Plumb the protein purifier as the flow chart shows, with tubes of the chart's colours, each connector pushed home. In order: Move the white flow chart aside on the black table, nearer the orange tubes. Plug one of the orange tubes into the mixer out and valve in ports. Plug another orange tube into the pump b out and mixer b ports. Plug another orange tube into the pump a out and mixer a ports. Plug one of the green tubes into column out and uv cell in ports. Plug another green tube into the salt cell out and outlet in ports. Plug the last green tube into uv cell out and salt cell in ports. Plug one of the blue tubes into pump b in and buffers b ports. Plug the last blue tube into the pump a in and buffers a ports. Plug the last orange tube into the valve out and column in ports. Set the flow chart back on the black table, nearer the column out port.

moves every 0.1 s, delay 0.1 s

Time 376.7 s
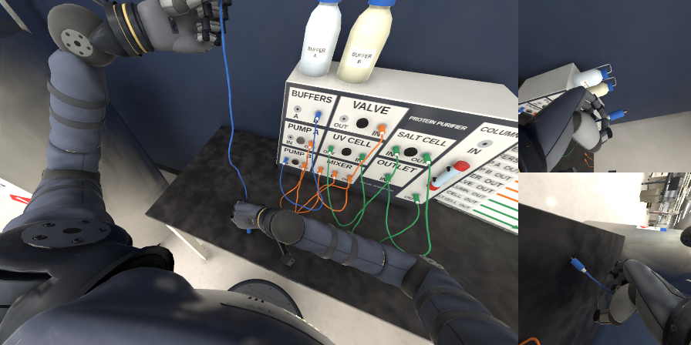C552 R492635316500565576404521483022t517521606i517572608m506544574r490540566l479539560e589611263 L488511339591473470463476410000t518464606i519449608m507455563r490457556l478459551e394583307 E521552

L494500506m500500502r500500501l501500501
hold
L500500501
hold
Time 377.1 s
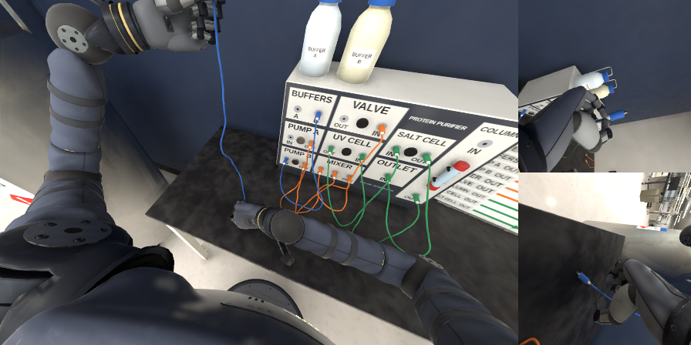C552 R492635316500565576404521483022t517521606i517572608m506544574r490540566l479539560e589611263 L487511341591473470463476410000t518464607i519449608m507455564r490457557l478459552e394583307 E521552

hold
hold
hold
hold
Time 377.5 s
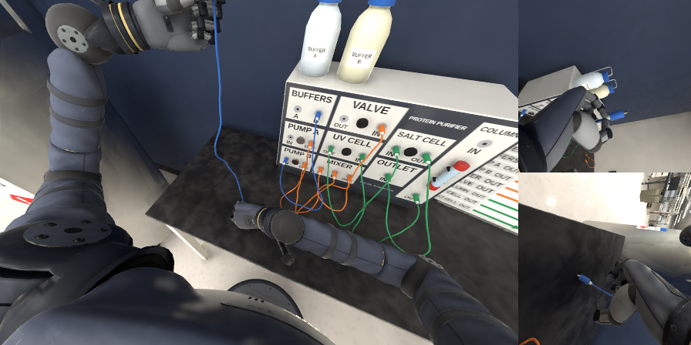C552 R492635316500565576404521483022t517521606i517572608m506544574r490540566l479539560e589611263 L487511341591473470463476410000t518464607i519449608m507455564r490457557l478459552e394583307 E521552

hold
hold
hold
hold
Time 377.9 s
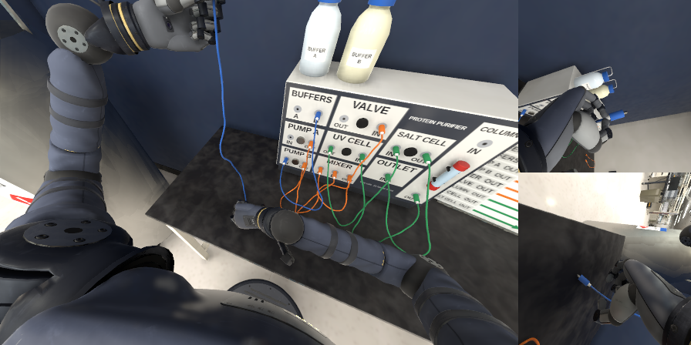C552 R492635316500565576404521483022t517521606i517572608m506544574r490540566l479539560e589611263 L487511341591473470463476410000t518464607i519449608m507455564r490457557l478459552e394583307 E521552

hold
hold
hold
hold
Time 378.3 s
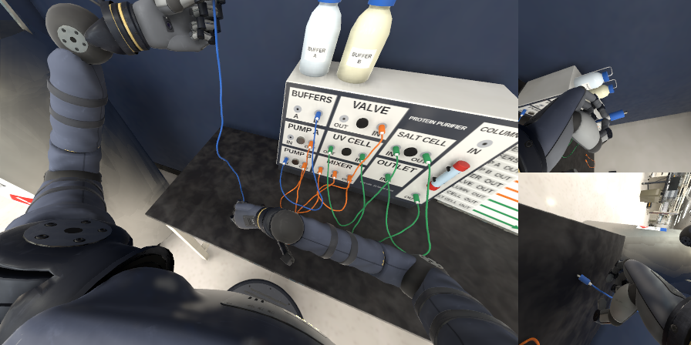C552 R492635316500565576404521483022t517521606i517572608m506544574r490540566l479539560e589611263 L487511341591473470463476410000t518464607i519449608m507455564r490457557l478459552e394583307 E521552

hold
hold
hold
hold
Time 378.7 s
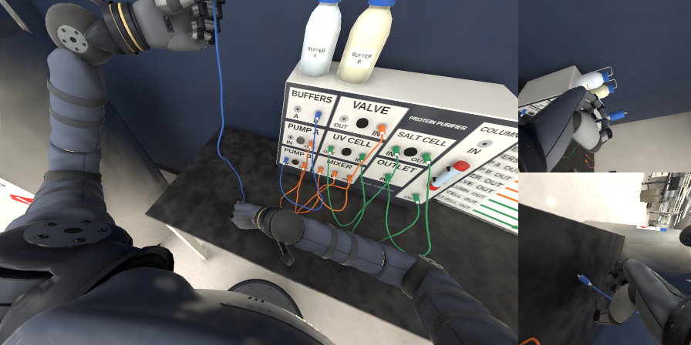C552 R492635316500565576404521483022t517521606i517572608m506544574r490540566l479539560e589611263 L487511341591473470463476410000t518464607i519449608m507455564r490457557l478459552e394583307 E521552

hold
hold
hold
hold
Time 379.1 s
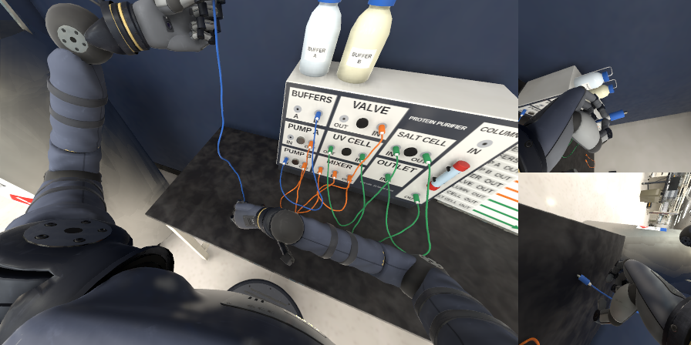C552 R492635316500565576404521483022t517521606i517572608m506544574r490540566l479539560e589611263 L487511341591473470463476410000t518464607i519449608m507455564r490457557l478459552e394583307 E521552

hold
R500503499495500504500
R500507498490499508500
R501512497485499512500e512497496
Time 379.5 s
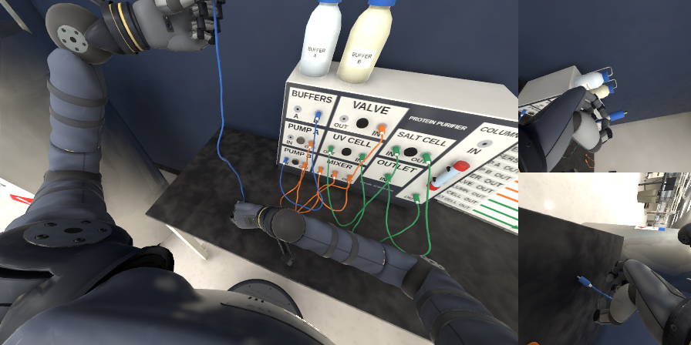C552 R492637315496570571403514481022t517521606i517572608m506544574r490540566l479539560e591611263 L487511341591473470463476410000t518464607i519449608m507455564r490457557l478459552e394583307 E521552

R501514498483499514500e513495496
R500513504487499511500
R498510508493499506500
R498507506497500502500
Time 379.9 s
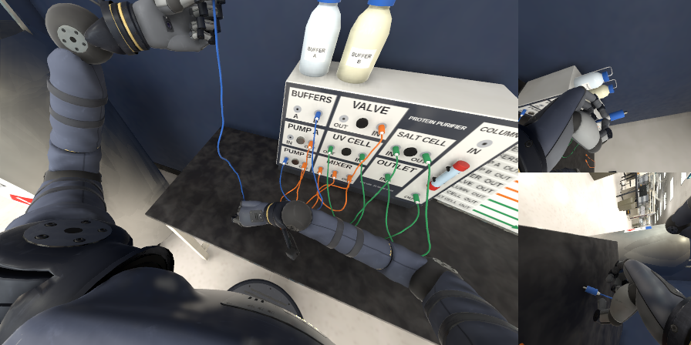C552 R491642316484581557402495479022t517521606i517572608m506544574r490540566l479539560e593610262 L487511341591473470463476410000t518464607i519449608m507455564r490457557l478459552e394583307 E521552

hold
hold
hold
hold
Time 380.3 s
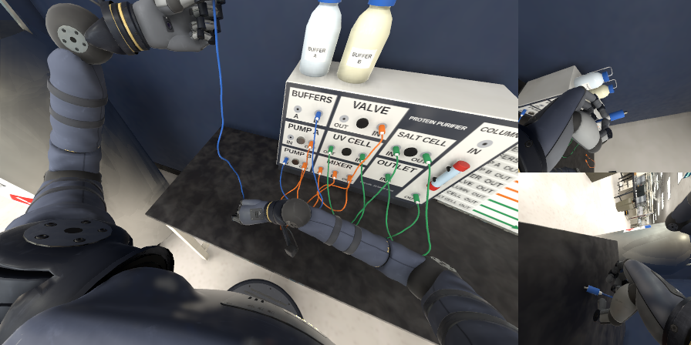C552 R491643316484581556402495479022t517521606i517572608m506544574r490540566l479539560e593610262 L487511341591473470463476410000t518464607i519449608m507455564r490457557l478459552e394583307 E521552

hold
hold
hold
hold
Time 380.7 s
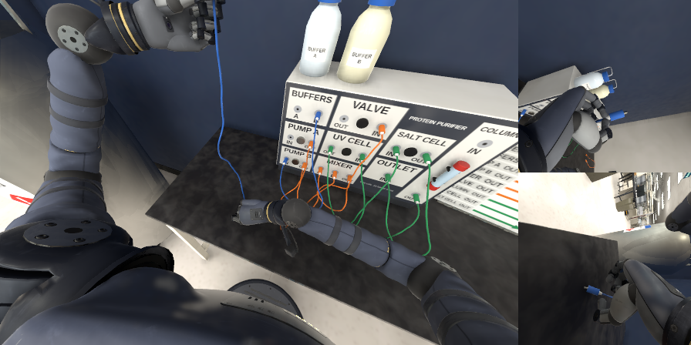C552 R491643316484581556402495479022t517521606i517572608m506544574r490540566l479539560e593610262 L487511341591473470463476410000t518464607i519449608m507455564r490457557l478459552e394583307 E521552

hold
R498501503t501505500i501495500
R495503506499499500500
R492505510498498500500i501495500
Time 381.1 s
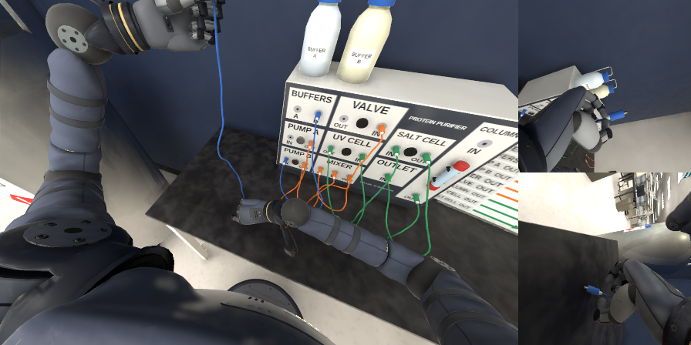C552 R490644318483581556402495479016t517525606i517568608m506544574r490540566l479539560e592610263 L487511341591473470463476410000t518464607i519449608m507455564r490457557l478459552e394583307 E521552

R492508513498498500500t500502500
R493510513
R496509512t500498500i500499500
R497507509t500501499i500496498m500500499r500500499l500500499
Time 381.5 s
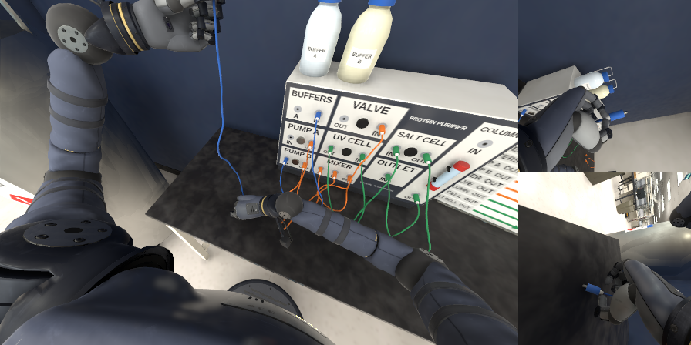C552 R487648323482582554403494477014t517526606i518566608m506544574r490540566l479539560e588609267 L487511341591473470463476410000t518464607i519449608m507455564r490457557l478459552e394583307 E521552

R499505506t500500499i500499500m500499500r499500500l500501500
R499503503t500504499i500496499m500500499r500500499l500500499
Rt500501501i500502501m500500501r500500501l500500501
hold
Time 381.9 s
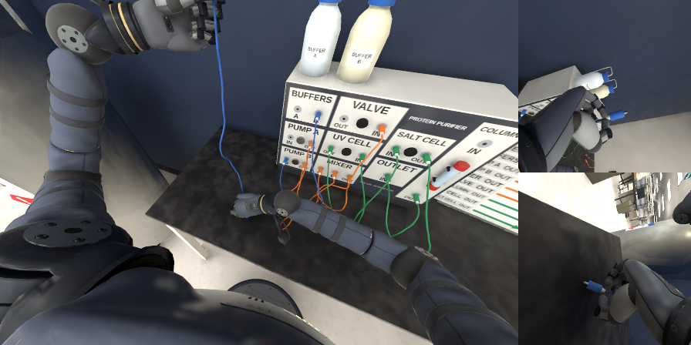C552 R487649325482582554403494477010t517529606i518563607m506543573r490540566l479539559e587609267 L487511341591473470463476410000t518464607i519449608m507455564r490457557l478459552e394583307 E521552

hold
hold
Rt500501500i500499500
Rt500505500i500495500
R500500501
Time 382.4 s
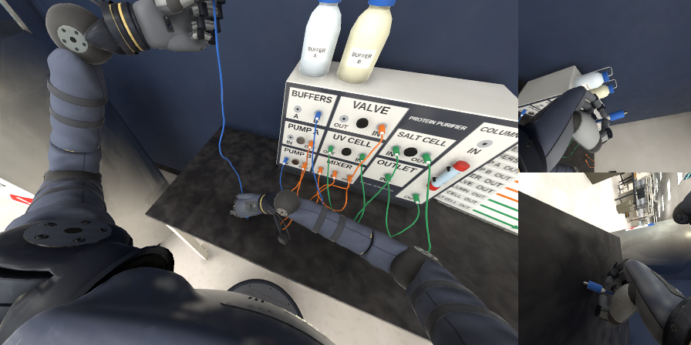C552 R487649325482582554403494477010t517529607i518564608m506543574r490540567l479539560e587609267 L487511341591473470463476410000t518464607i519449608m507455564r490457557l478459552e394583307 E521552

Ri500495500
R500500501t500502500i500495500
Ri501495500
Rt500502500i501495500
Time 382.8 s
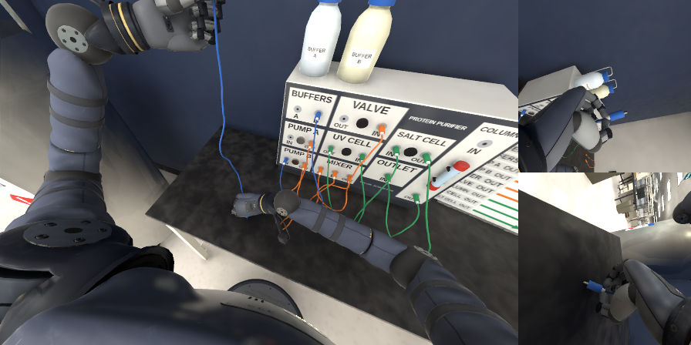C552 R487649325482582554403494477002t517534607i518558608m506543574r490540567l479539560e587609268 L487511341591473470463476410000t518464607i520449608m507455564r490457557l478459552e394583307 E521552

Rt500503500i501495500
Rt500503500i500495500
Rt500503499i500495499
Rt500501498i500497498r500500499l500500499
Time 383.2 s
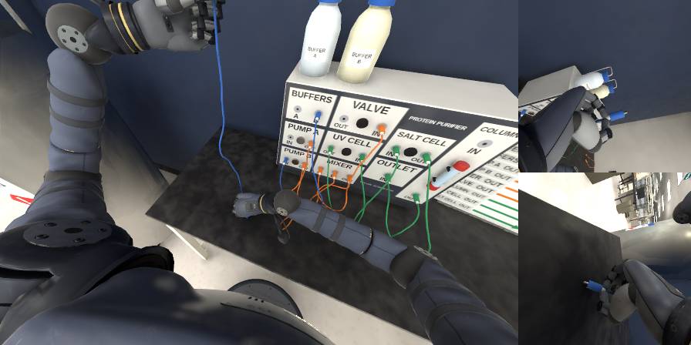C552 R487649325482582554403494477000t517536607i519554609m506543574r490540567l479539560e587609268 L487511341591473470463476410000t518464607i519449608m507455564r490457557l478459552e394583307 E521552

R500496500t501505497i501494496m500500497r500500497l500500498
R500492500t501508496i502491495l501500497
R500493500m500500497r500500497
Rt501508496m500500497r500500497l501501497
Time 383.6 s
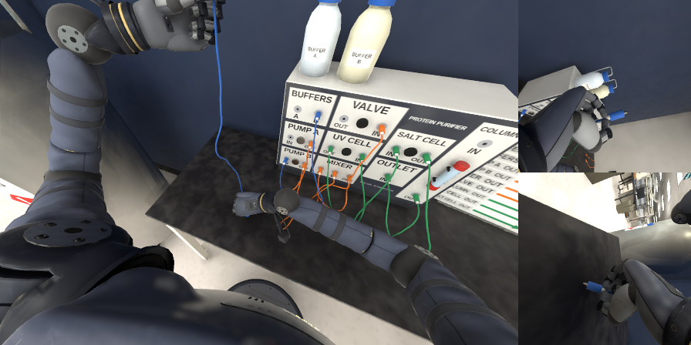C552 R487647325482582554403494477000t517536606i521552608m506543571r490540564l479539557e587608268 L487511341591473470463476410000t518464607i520449608m507455564r490457557l478459552e394583307 E521552

Ri500492495m500500497r500500497
Rm500500497r500500497l500500498
R500499499t501508496m500500497r500500497l500500498e502496503
R500490499e503493505
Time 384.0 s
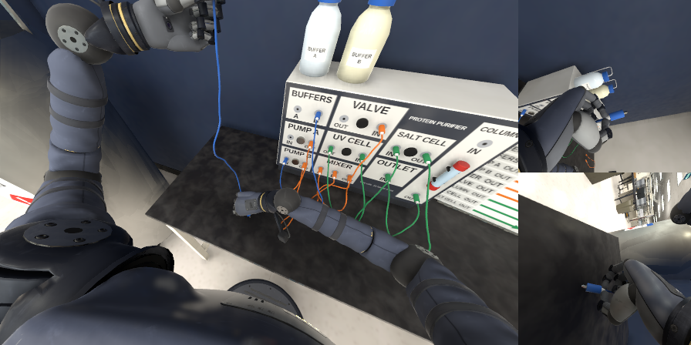C552 R487647325482582554403494477000t517536606i521552608m506544568r490540560l479540554e587608269 L487511341591473470463476410000t518464607i520449608m507455564r490457557l478459552e394583307 E521552

R500479500500499499500m500500497r500501497l500501498e503492507
R500471500503496497500e503488511
R500469499506493494500e503482515
R500480499512486488500m500501498r500501499l500501498e501478518
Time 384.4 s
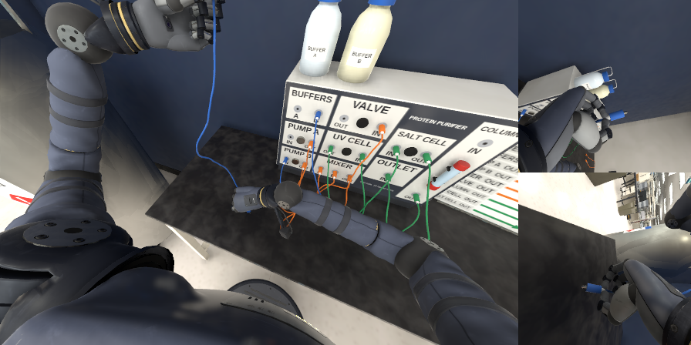C552 R487636325483580557404500472000t517536606i521552608m506544565r490541557l478541552e588602273 L487510341591473470463476410000t518464607i519449608m507455564r490457557l478459552e394583307 E521552

R501493499518480483500e499477518
R502499500521477481500e499476518
R503499500521476480500r499501499
R503498501521475481500
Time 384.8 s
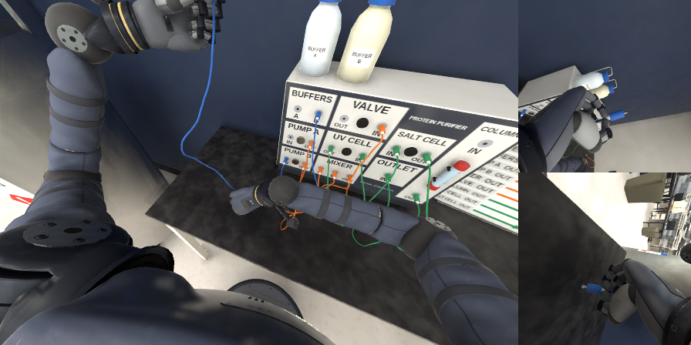C552 R487633325482566573422536448000t517536606i521552608m506545563r490542557l478541551e588592281 L487510341591473470463476410000t518464607i519449608m507455564r490457557l478459552e394583307 E521552

R504496501521475482500
R506494502522476482500e502473512
R506492503522476482500e503472511
R507490504522475483500e504472509
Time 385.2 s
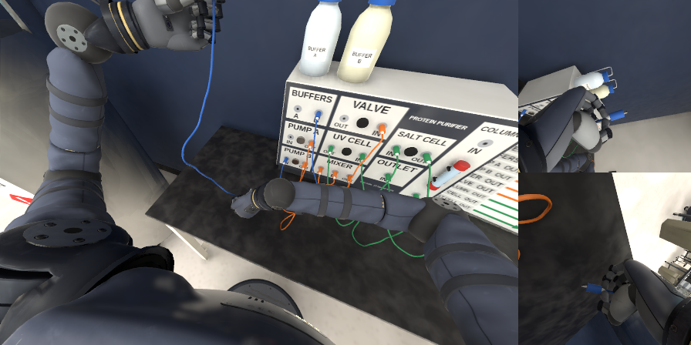C552 R489630327468546583457571444000t517536606i521552608m506545563r490542556l478542551e589581286 L487510341591473470463476410000t518464607i519449608m507455564r490457557l478459552e394583307 E521552

R508487505522475484500e506471507 L501501500499500500500
R510483506523476484500e509470505 L503506500495500501500
R512478507524477484500e512467503 L506514500490500502500
R517469510524477485500e515460500 L511527501486501502500
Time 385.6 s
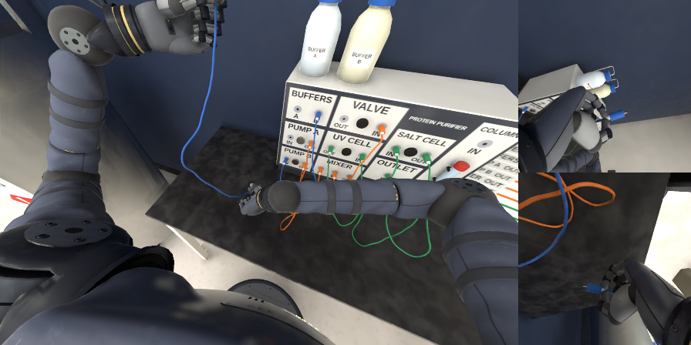C552 R492623329447528580495593464000t517536606i521552608m506545563r490542556l478542551e592569288 L488513341592471472463468413000t518464607i519449608m507455564r490457557l478459552e393583306 E521552

R520459513521479486500e520453496 L515539502483501503500
R525451515513487491500e522448490 L520550503480500504500
R529445516505495496500e525446484 L522555503478500504500
R532443516e524450479 L522557504478500505500
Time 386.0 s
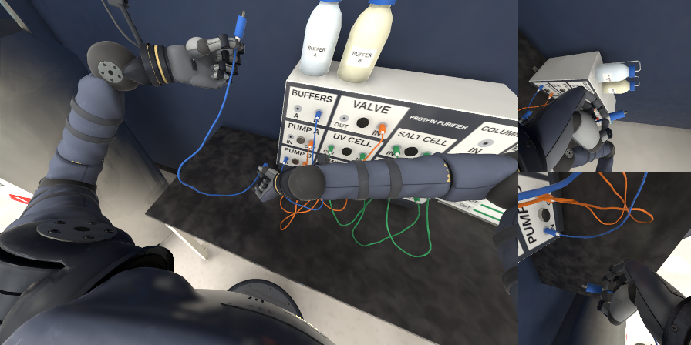C552 R502602335434520572514598485000t517536606i521552608m506545563r490542556l478542551e601546284 L496533343593468480464443426000t518464607i520449608m507455564r490457557l478459552e391587301 E521552

R534444516e524457475 L522557504478500506500t500495498r500500501
R537447516e523464472 L522557505477499507500
R538450515e522472471 L523557506476498508500t501494497i501506496r500500499
R535456514e520482474 L522556507477498508500t501493497m500500499l500500499
